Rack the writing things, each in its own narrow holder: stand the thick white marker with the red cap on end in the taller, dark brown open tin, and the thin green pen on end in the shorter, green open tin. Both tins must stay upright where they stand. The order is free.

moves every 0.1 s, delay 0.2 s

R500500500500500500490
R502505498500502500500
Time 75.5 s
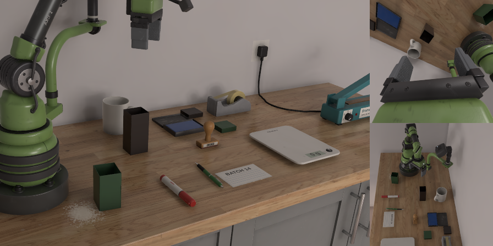C522 R480568543500600500479500402094

R504513494500504501483
R509528486499510501500
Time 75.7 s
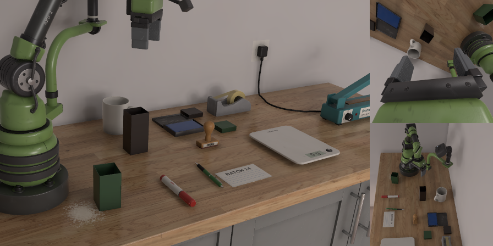C522 R480568543500600500478500402084

R514545478499516502490
R518560470498521502500
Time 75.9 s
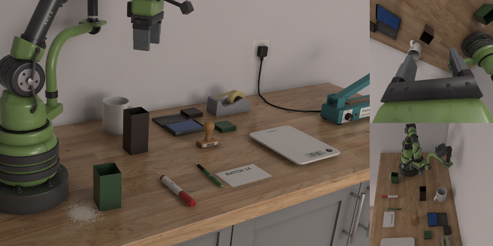C522 R481571542499600500475500403073

R519570465499524501490
R518575463499526501500
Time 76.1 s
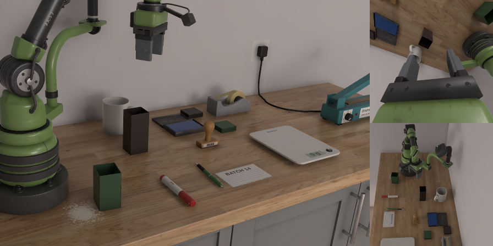C522 R484580538498600499465498406064

R517576461499527500490
R515576461499527499500
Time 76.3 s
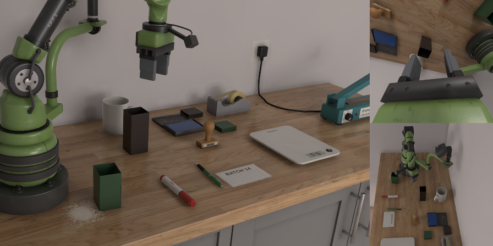C522 R488591532497600499452498412054

R514576460500527498500
R511574461500525498500
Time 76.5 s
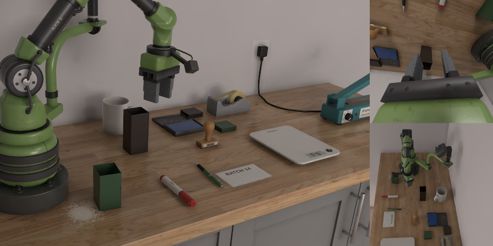C522 R491604526497600499440497420044

R509570462501524498500
R507558468500520498500
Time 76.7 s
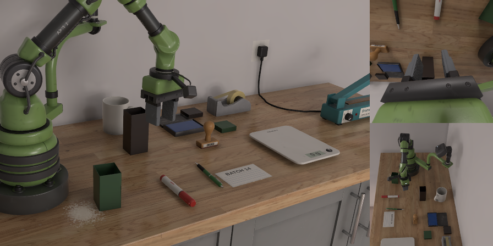C522 R493616520498600499429498430044

R505543476500515498500
R503526485500509498500
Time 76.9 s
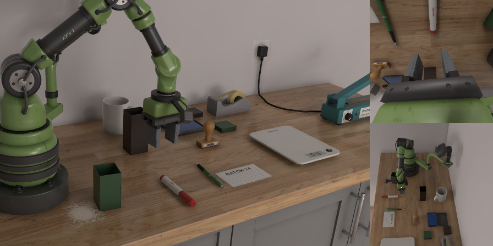C522 R494626514498600500421498439044

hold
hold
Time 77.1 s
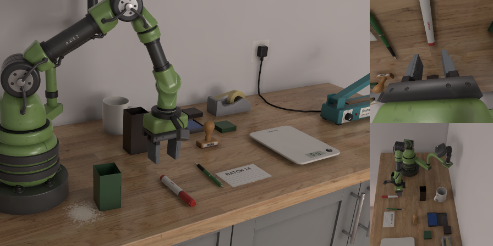C522 R495632511499600500417499445044

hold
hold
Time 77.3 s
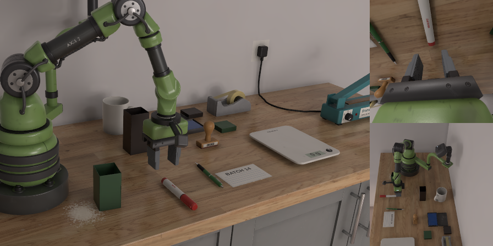C522 R495633510500600500416500446044

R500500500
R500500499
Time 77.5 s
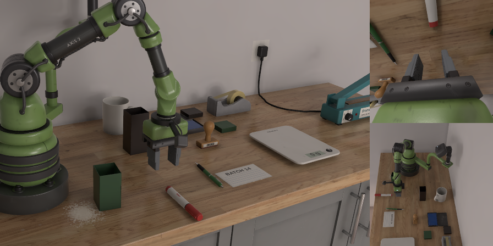C522 R495633510500600500416500446044

R502500493
R504500485500501500500
R507500474
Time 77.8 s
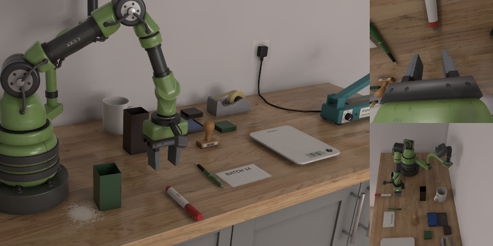C522 R495633510500600500416500446044

R508500467500502500500
R508500468
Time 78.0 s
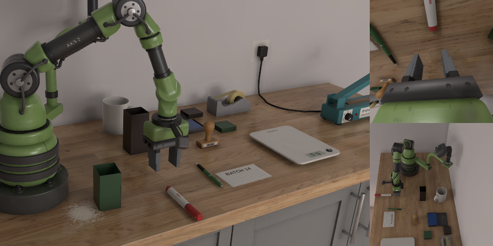C522 R497633507500600500416500446044

R506500475
R503500485
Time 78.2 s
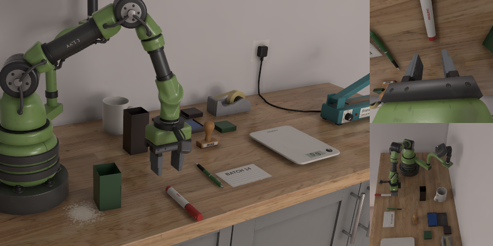C522 R498633501500600500415500447044

hold
hold
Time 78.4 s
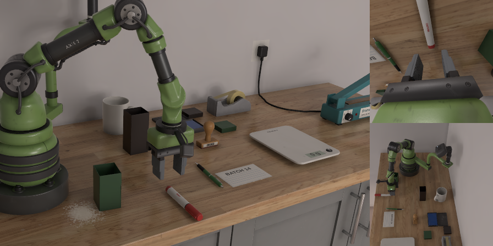C522 R499633498500600500415500447044

hold
R500501500
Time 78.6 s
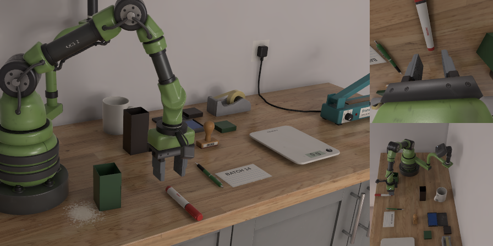C522 R499633497500600500415500447044

R500506500
R500512499
R500519499
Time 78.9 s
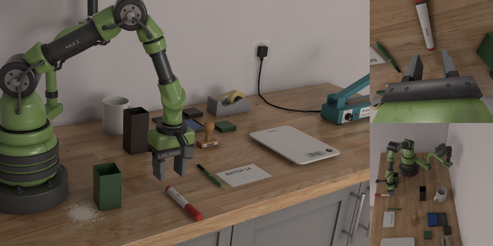C522 R499633497500600500415500447044

R500523498
R500523499
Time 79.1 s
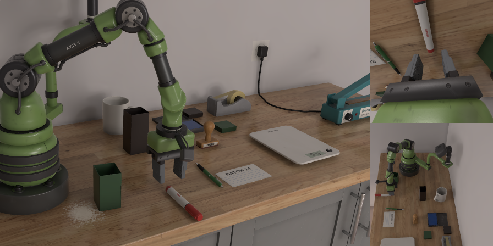C522 R499636497500600500415500447044

R500520499
R500514500
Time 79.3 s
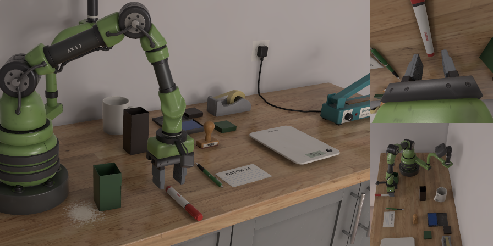C522 R499640497500600500415500447044

R500508500
hold
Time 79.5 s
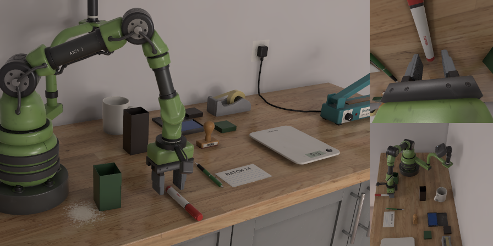C522 R499643497500600500415500447044

hold
hold
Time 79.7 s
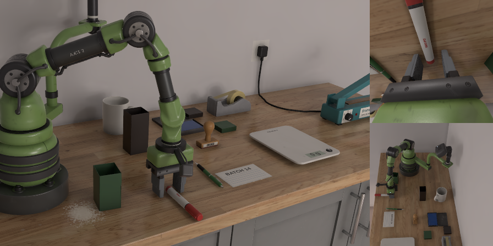C522 R499643497500600500415500447044

R500500500500501500467
hold
hold
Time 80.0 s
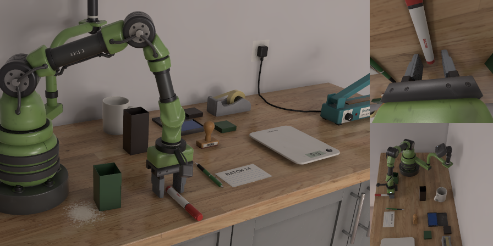C522 R499643497500600500415500447044

R500500500500500500500
hold
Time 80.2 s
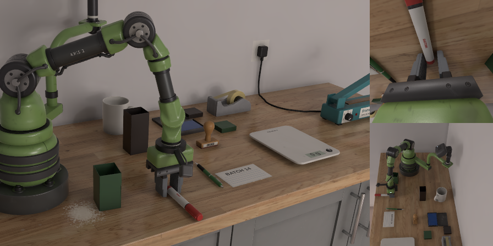C522 R499643497500600500415500448016

hold
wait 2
R500492500
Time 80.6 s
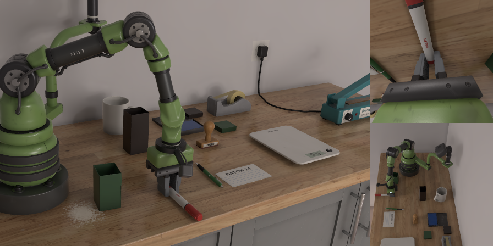C522 R499643497500600500415500448016

R500481502
R497463510504499505500
R493449521510499510500
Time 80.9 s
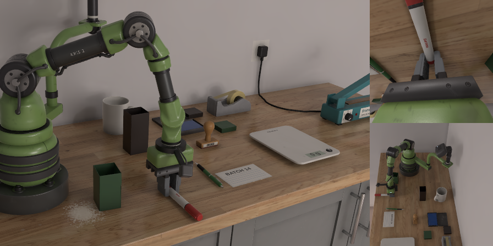C522 R499642497500600500415500448016

R488441533518498516500
R484440542525498519500
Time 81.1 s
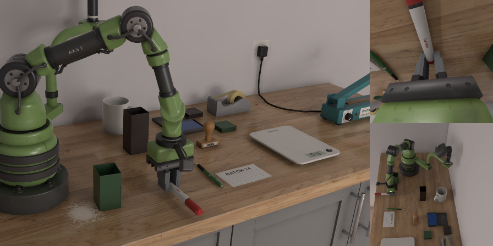C522 R499637498498600502415499448016

R482442547530498521500
R482445547532498521500
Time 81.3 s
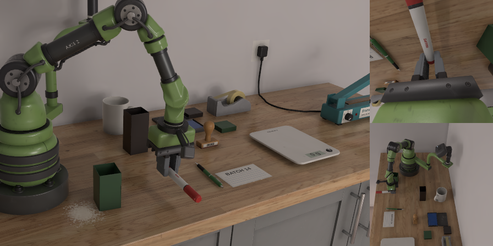C522 R497627503489599510415496447016

R482447546533498520500
R482448545533498520500
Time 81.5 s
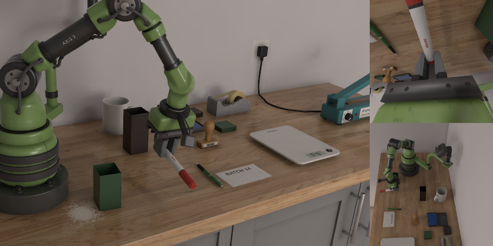C522 R493618510477594525417494445016

R482449544533498520500
R483449543533498520500
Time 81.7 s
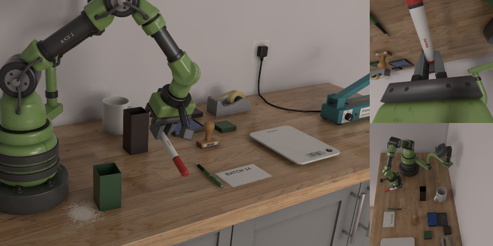C522 R490610517466585539418494443016

R483451543533497520500
R483453543533497520500
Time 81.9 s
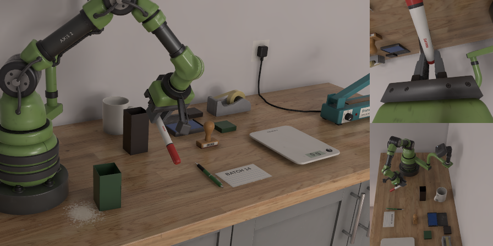C522 R487602524456573552419494441016

R483455544533497520500
R483459544532497520500
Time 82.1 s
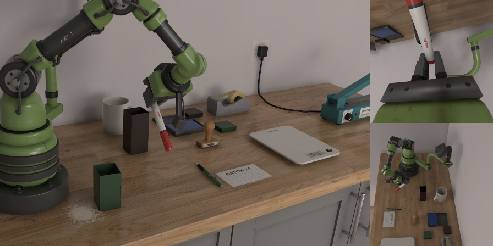C522 R484594531448558563421495439016

R483465544530497519500
R484473542528497518500
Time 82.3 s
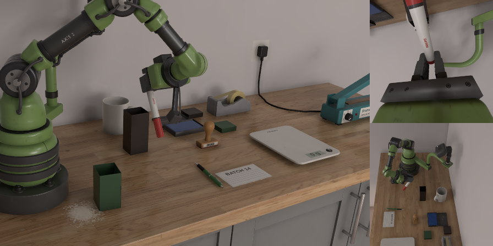C522 R481587537441540570423497437016

R486482534522498514500
R490489525515499510500
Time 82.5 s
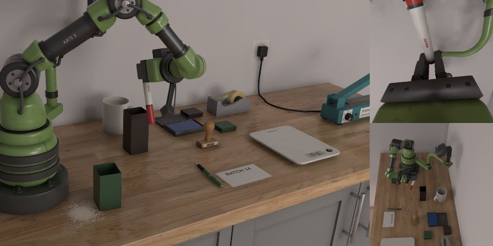C522 R477581544436521574424498435016

R494494514508500506500
R497498507504500503500
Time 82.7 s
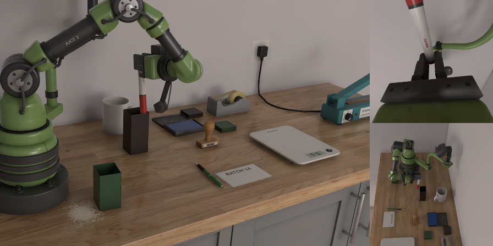C522 R475579550434506575425500434016

hold
hold
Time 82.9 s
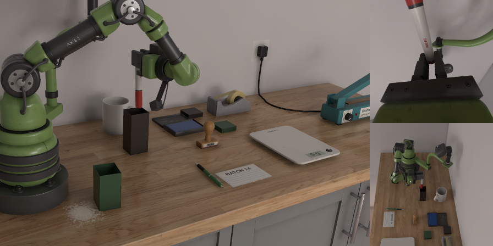C522 R474578552434501575425500434016

hold
R500506500
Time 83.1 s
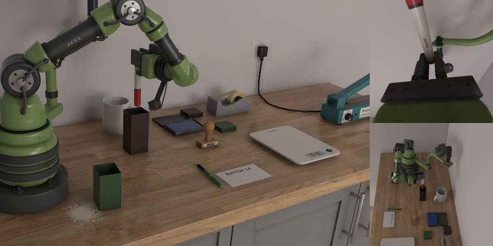C522 R474578552434500575425500434016

R500514500
R500528500
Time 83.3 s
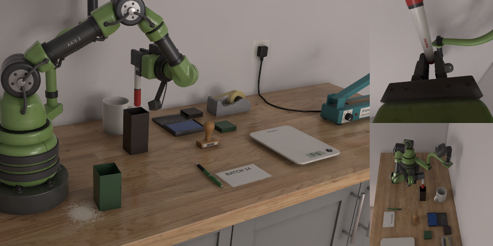C522 R474578552434500575425500434016

R500539500
R500547500
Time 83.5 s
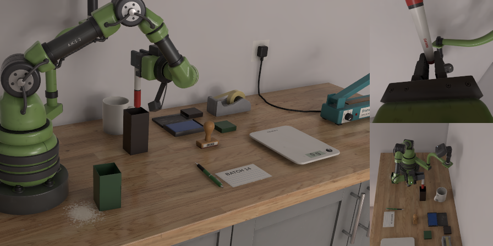C522 R474580552434500575425500434016

R500550500
R500549500
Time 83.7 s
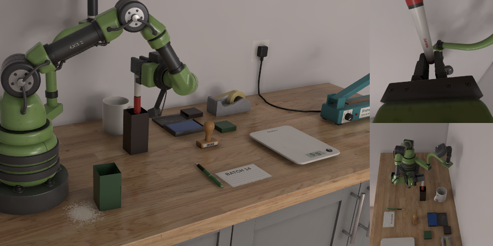C522 R474586552434500575425500434016

R500545500
R500538500
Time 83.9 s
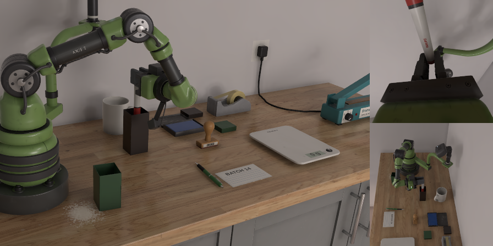C522 R474594552434499575425500434016

R500531500
R500523500
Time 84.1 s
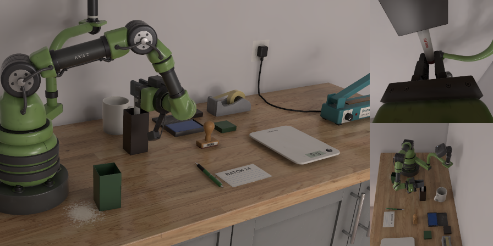C522 R474602552433500575425500433016

R500516500
hold
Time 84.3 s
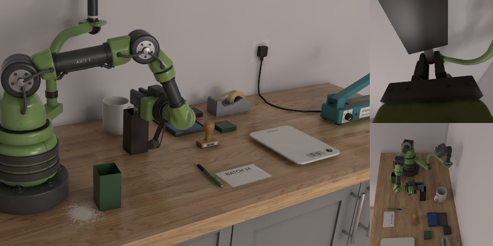C522 R474606552434500575425500434016

hold
hold
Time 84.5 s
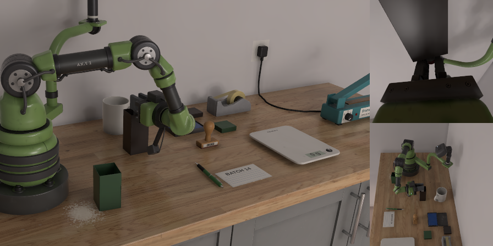C522 R474609552434500575425500434016

hold
R500500500500500500528
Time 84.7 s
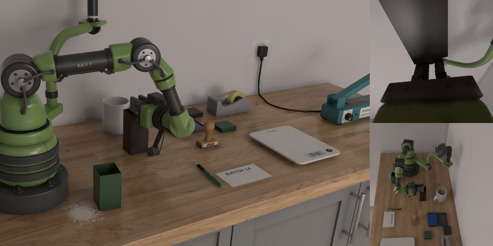C522 R474609552434500575425500434016

hold
hold
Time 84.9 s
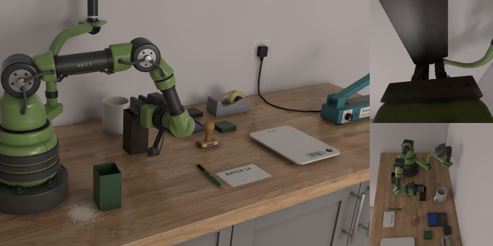C522 R474609552434500575425500434017

hold
hold
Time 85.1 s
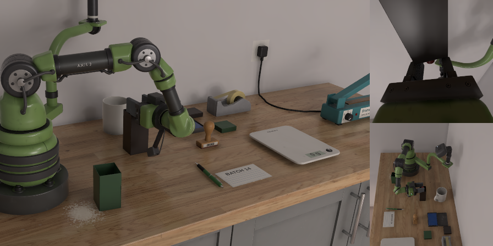C522 R474609552434500575425500434044

hold
hold
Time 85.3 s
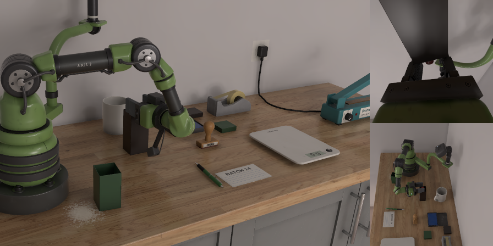C522 R474609552434500575425500434044

hold
hold
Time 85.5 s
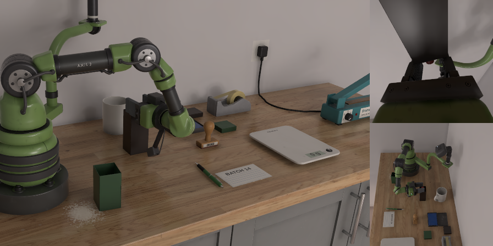C522 R474609552434500575425500434044

R499491500
R500482499
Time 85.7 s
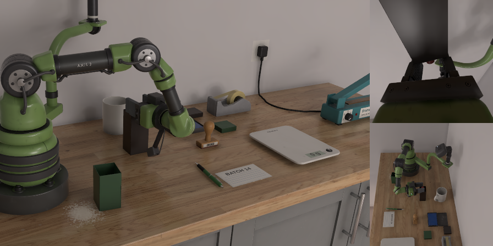C522 R474609552434500575425500434044

R510475491493500496500
R522475481484501491500
